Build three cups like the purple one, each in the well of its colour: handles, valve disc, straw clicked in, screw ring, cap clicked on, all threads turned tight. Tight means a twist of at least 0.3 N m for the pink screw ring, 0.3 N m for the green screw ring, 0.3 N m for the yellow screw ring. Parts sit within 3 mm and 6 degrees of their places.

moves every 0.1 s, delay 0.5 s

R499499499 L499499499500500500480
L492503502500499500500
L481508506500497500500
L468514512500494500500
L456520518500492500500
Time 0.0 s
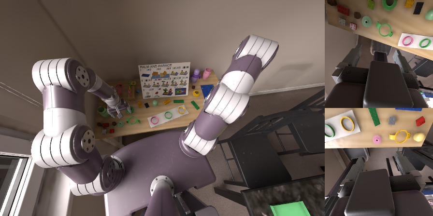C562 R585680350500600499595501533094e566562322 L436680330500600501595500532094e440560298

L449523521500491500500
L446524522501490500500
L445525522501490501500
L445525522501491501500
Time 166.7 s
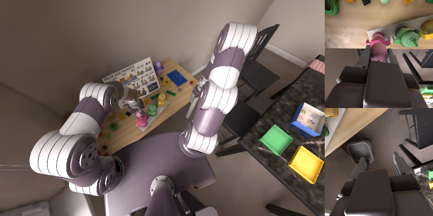C562 R561680355500600500595500533081e553557329 L461695335501600506588496547048e454580293

hold
hold
L499501499
L500503499
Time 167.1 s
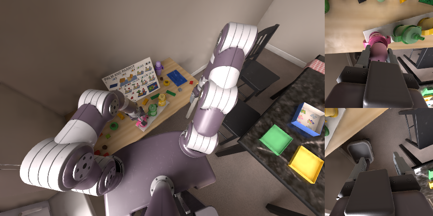C562 R561679355500600500595500533081e553557330 L462701332505597522588485546048e454583289

L500503499
L500501501
L500500503
L500500504
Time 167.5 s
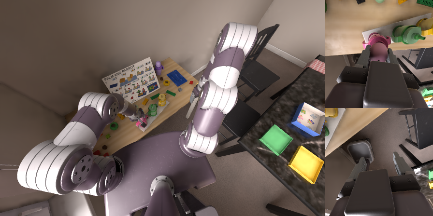C562 R561679355500600500595500533081e553557330 L462702332505597523588485546048e454583289

L500500502497500501500
L500500501492500502500
L500501500488500502500
L500502500488500502500
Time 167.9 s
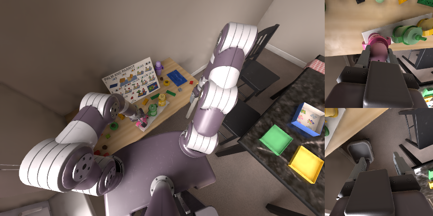C562 R561679355500600500595500533081e553557330 L462702333505597523588485545048e454584290

L500502499490500502500
L499501497492500501500
L499501497495500501500
L499500498498500500500
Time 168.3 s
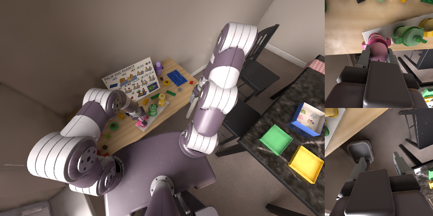C562 R561680355500600500595500533081e553557330 L462703334502599510588493547048e455584295

hold
hold
hold
hold
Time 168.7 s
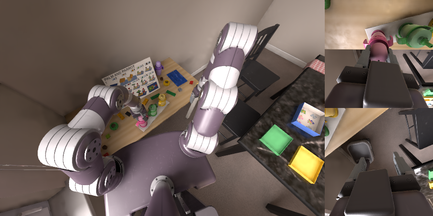C562 R561679355500600500595500533081e553557330 L462704334500600500588500547048e456587299

L500502499
L500505499
L500506499
L500506499
L499509499
L499511499
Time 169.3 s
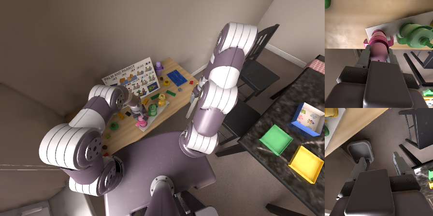C562 R561679355500600500595500533081e553557330 L462704334501600500588499547048e456587299

L499512498
hold
hold
L500505499
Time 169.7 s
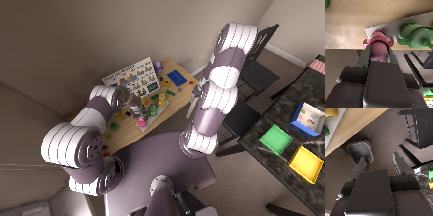C562 R561680356500600500595500533081e553557331 L462705334501600500588499547048e456588300

L500500499500500500513
L499499499
hold
hold
L500498498
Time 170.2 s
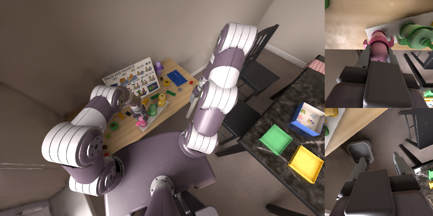C562 R561680356500600500595500533081e553557331 L462705334500600500588500547048e456588300

hold
hold
hold
hold
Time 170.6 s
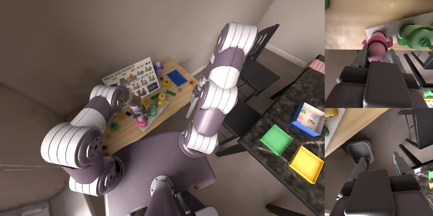C562 R561679355500600500595500533081e553557329 L462705334500600500588500547061e456588299

L499500498
hold
hold
hold
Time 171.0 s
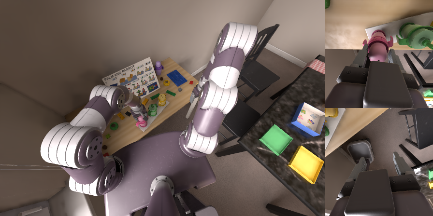C562 R561679355500600500595500533081e553557329 L462705334500600500588500547061e456587299

L499486499
L498472499
L495467498500498500500
L489471497500496500500
L474480496500491500500
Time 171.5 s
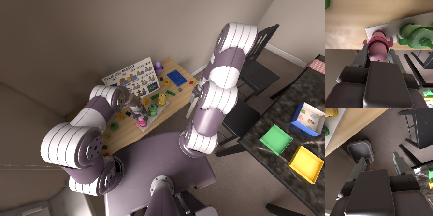C562 R561679355500600500595500533081e553557330 L462705334500600500588500547061e456588299

L458491495500486500497
Re500500500 L447505494499483500500e471505498
L442518493499482501500
L444529493500482501500
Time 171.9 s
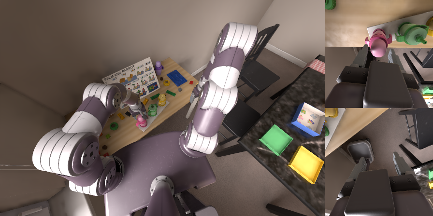C562 R561679355500600500595500533081e553557330 L460693333500600501587499550061e454578295

L447536493500483501500
L449539493500483501500
L449539493500483502500
L451538493501484502500
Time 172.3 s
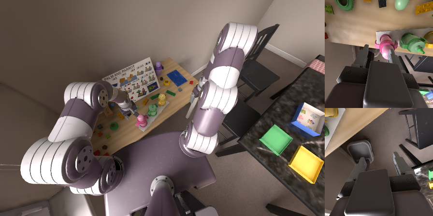C562 R561679355500600500595500533081e553557330 L439694331501600500573499568058e442579294

L454536494501485501500
L463530495501488501500
L475523496500492501500
L487512497500496501500
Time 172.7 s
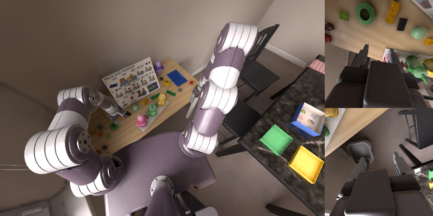C562 R561679355500600500595500533081e553557329 L420708329501600499556500583058e428592298

hold
L500500499
hold
L500501499
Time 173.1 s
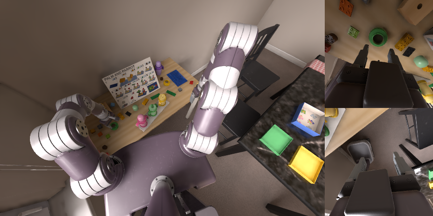C562 R561679355500600500595500533081e554557329 L403722327501600500539500592058e417604298

L500507501
L501513502501499501500
L501516501
L501514501
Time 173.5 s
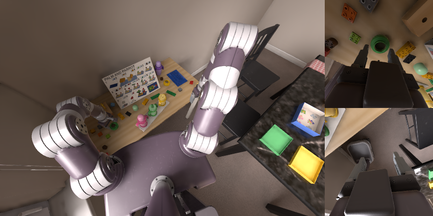C562 R561679355500600500595500533081e553557330 L401724327500600500537500593058e416605298

L500509500
hold
hold
L501499498500500500460
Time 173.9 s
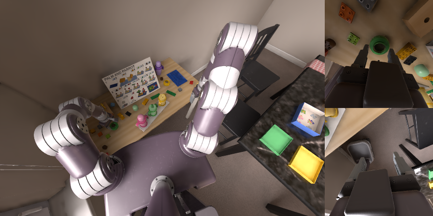C562 R561679355500600500595500533081e553557329 L401729327500600500536500593058e417610299

L501499499500500500460
L500499499500500500460
L500499499500500500490
L500499499500500500490
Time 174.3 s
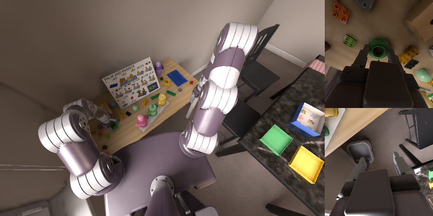C562 R561679355500600500595500533081e553557329 L401732328499600500536500593058e417612300

L500499499500500500490
hold
hold
hold
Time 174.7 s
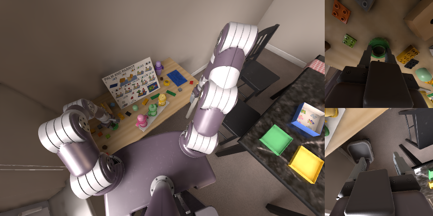C562 R561679355500600500595500533081e553557329 L402732328499600500536500593041e417612300

hold
L500486499
L501472500
L504464504500497500500
L511465508500493500500
L524468519500486500500
L536472528500479499500
L545474533500475499500
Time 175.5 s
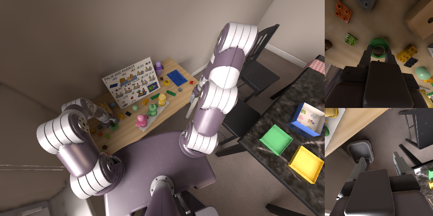C562 R561679355500600500595500533081e554557329 L402724328499600501536500593041e417607299

L550475531500473499500e534488509
L553474527500472500500e535488506
L555474523500472500500e534488504
L557474519501472499500
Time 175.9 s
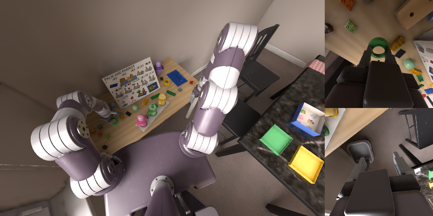C562 R561679355500600500595500533081e553557330 L411713335499600500517500599041e425596301

L558474515501472499500
L559475509500472499500
L560475505500472499500
L557478500500474499500
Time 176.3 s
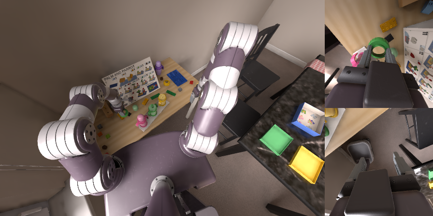C562 R561679355500600500595500533081e553557329 L433702347498600500477500597041e439591304

L552483497501476499500
L539494496500482499500
L525504496500488499500
L512506498500494499500
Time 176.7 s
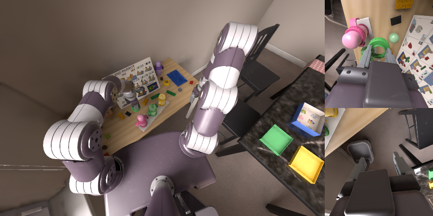C562 R561679355500600500595500533081e553557329 L458692352499600500440499580041e453585303

hold
hold
hold
L508499508501500500500
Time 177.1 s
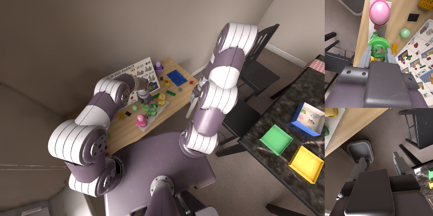C562 R561679355500600500595500533081e553557329 L476689351499600500420500560041e462584302

L514502517503500499500
L512511514508500497500
L506520506513500495500
L501522498515500495500
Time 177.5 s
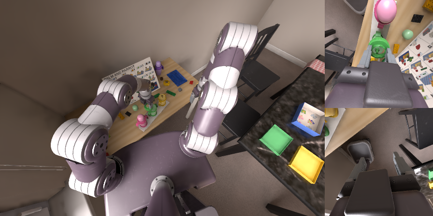C562 R561679355500600500595500533081e553557329 L476690351500600500420500560041e463584302

L499519495513500495500
L499511496508500497500
L499504497
hold
